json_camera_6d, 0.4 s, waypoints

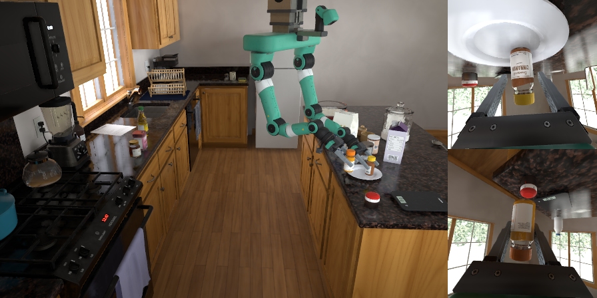R 593 62 1552, 61 71 -35, 70 -29 65, 43. L 798 89 1819, 47 76 -45, 84 -23 49, 68. Base. Camera 867, -2 -92 -39
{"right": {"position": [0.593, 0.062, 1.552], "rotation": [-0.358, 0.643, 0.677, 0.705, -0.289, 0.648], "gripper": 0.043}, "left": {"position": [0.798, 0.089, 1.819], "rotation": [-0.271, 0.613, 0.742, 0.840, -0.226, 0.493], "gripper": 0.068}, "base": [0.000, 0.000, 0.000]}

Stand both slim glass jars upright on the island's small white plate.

{"right": {"position": [0.621, 0.058, 1.607], "rotation": [-0.400, 0.661, 0.635, 0.618, -0.317, 0.719], "gripper": 0.033}, "left": {"position": [0.782, 0.005, 1.831], "rotation": [-0.269, 0.612, 0.744, 0.840, -0.228, 0.492], "gripper": 0.068}, "base": [0.000, 0.000, 0.000]}
